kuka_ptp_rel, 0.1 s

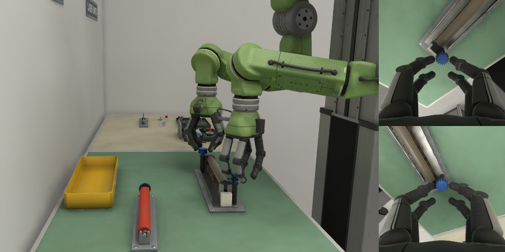R joints -11 -28 9 124 130 134 171, 282 -160 88, 0 0 -100, 87 -50 0, 28, tips 18 -22 147, 18 22 147, -18 22 147, -18 -22 147. L joints -25 -52 45 104 139 120 -157, 254 116 88, 0 0 -100, -78 -62 0, 28, tips 18 22 147, 18 -22 147, -18 -22 147, -18 22 147. Torso joints 827. Base. Camera 543 993 377, -18 -96 -19, -98 18 2

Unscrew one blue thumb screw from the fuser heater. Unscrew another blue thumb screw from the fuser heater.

R: PTP_REL {A1 0.01, A2 0.04, A3 -0.09, A4 -0.12, A5 0.19, A6 -0.28, A7 0.17}
R: GRIP(27.9)
L: PTP_REL {A1 -0.20, A2 0.13, A3 -0.21, A4 -0.11, A5 0.16, A6 -0.29, A7 0.36}
L: GRIP(27.9)
